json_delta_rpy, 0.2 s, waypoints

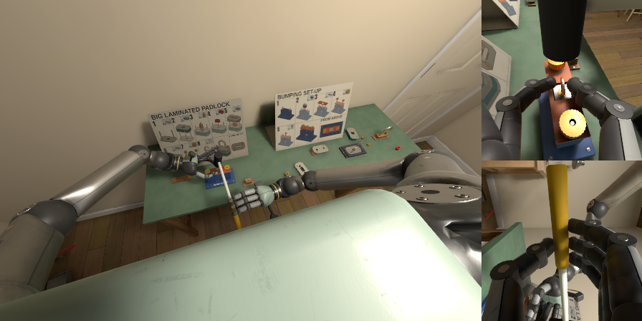R 277 -44 1025, -9 100 3, -8 -3 100, 12, tips 0 -16 145, 23 14 146, 0 14 146, -23 13 146. L 486 -10 958, -23 -90 -37, -96 26 -5, 12, tips 0 15 145, 23 -102 130, 0 -14 146, -23 -102 129. Base. Head -16 58. Camera 121 -21 1600, 50 -15 -85, -28 -96 0

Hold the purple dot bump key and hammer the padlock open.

{"right": {"position": {"x": -0.4, "y": 0.3, "z": 0.3}, "rotation": {"roll": 0.0, "pitch": -0.3, "yaw": 0.0}, "grip": 0.00, "thumb": {"thumb_x": 0.0, "thumb_y": 21.5, "thumb_z": -10.2}, "index": {"index_x": 0.0, "index_y": -13.7, "index_z": -5.7}, "middle": {"middle_x": 0.0, "middle_y": -12.9, "middle_z": -5.1}, "ring": {"ring_x": 0.0, "ring_y": -9.3, "ring_z": -3.3}}, "left": {"position": {"x": -2.9, "y": 1.1, "z": -0.5}, "rotation": {"roll": 0.1, "pitch": 0.2, "yaw": 10.4}, "thumb": {"thumb_x": 0.0, "thumb_y": 0.8, "thumb_z": 0.0}, "index": {"index_x": 0.0, "index_y": -1.5, "index_z": -1.1}, "middle": {"middle_x": 0.0, "middle_y": -0.1, "middle_z": 0.0}, "ring": {"ring_x": 0.0, "ring_y": -0.1, "ring_z": -0.1}}, "head": {"pan": 0.1, "tilt": -0.1}}
